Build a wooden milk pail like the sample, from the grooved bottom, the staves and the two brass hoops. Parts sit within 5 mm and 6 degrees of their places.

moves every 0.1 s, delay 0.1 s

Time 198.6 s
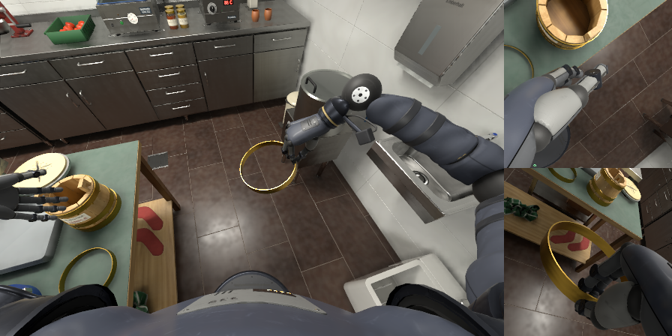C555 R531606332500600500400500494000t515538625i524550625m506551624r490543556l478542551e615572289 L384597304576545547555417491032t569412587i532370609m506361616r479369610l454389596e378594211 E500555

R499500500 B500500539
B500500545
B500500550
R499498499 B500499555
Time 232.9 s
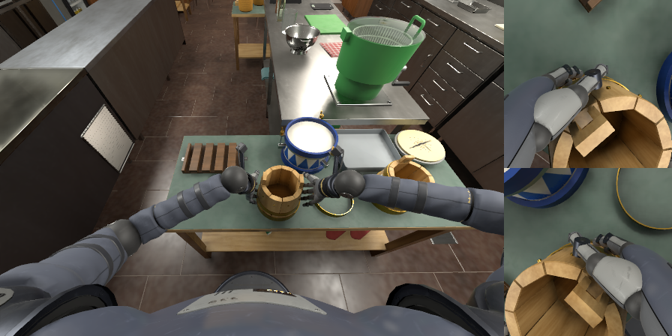C555 R536649333415548523553580528032t569588586i532630609m506638616r480630611l454610596e625576273 L516649334586549516551420468031t569412587i532370609m506362616r480370611l454389596e419617278 E500555

R508497499r503494504 L491496499
R508496498m497491505 L491496499m497504503r503508505
R506492498m499495503r501500500 L492492500m499500501r501503502
R505486499m500499500r497506496e506488496 L494486500m503494496
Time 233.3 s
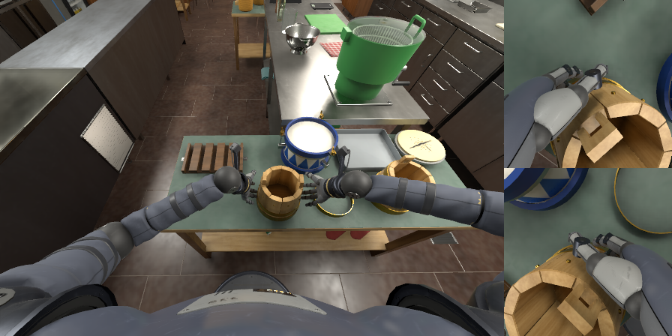C555 R540647332413545523550582528027t569588586i532630609m502629622r483623616l454610596e628573270 L513647333588545516548418468028t569412587i532370609m502369621r482380617l454389596e415616276 E500555

R504473500m500503498r497507495e507483496 L496474501m504493495r498493496
R502459500m503509495r497506496 L498460501m503494495r498490493
R500447500m503510494 L500447501r498491493e501485520
R499441500m503507495 L501441499r499495496e504482525
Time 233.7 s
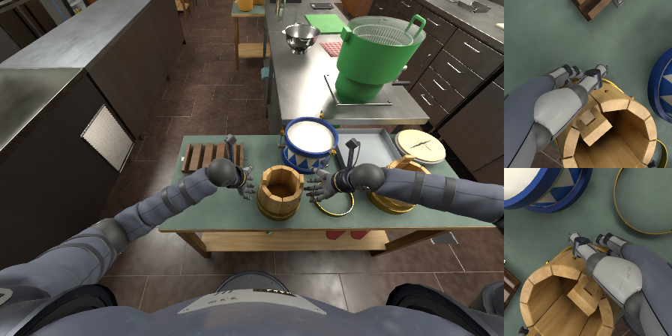C555 R541633332413544523549583528029t569588586i532630609m503634619r480631611l454610596e631565267 L511634333588545516547418468032t569412587i532370609m505362616r480373613l454389596e414612281 E500555

R497441500 L499442500500500502500e508480528
R492445501500499500500 L497447501500500505500e511479530
R479457505 L487460504499499510500r500499500
R463473508499498500500m500501500 L474477506499498514500
